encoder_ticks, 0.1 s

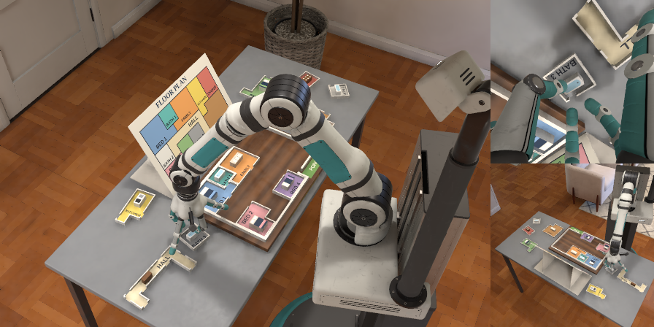R joints 5 33 112 0 35 29, 545 -47 65, 0 0 -100, 83 -56 0, 35, tips 0 -25 147, 109 -36 133, 16 21 147, -15 20 147, -111 -36 131. Torso joints 684. Base. Camera 214 949 1505, 11 -66 -75, -99 -17 0
2110,2421,3328,2044,2443,2373,35,0,-25,147,109,-36,133,16,21,147,-15,20,147,-111,-36,131,684,0,0,2048

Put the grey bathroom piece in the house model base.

2111,2437,3326,2043,2427,2375,30,0,-21,145,112,-37,130,14,18,146,-12,17,145,-112,-36,130,684,0,0,2048
